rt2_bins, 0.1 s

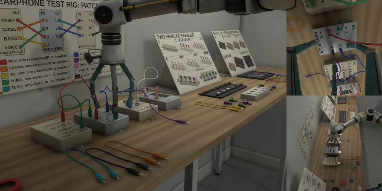R 708 -343 54, 4 -5 -100, 76 -65 6, 113, tips 0 -77 198, 49 28 200, -49 28 200. Base. Camera 67 282 318, 62 -75 -25, -77 -64 0

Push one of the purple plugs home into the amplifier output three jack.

0 128 128 128 128 128 128 104 128 135 129 128 128 128 128 128 128 128 128 128
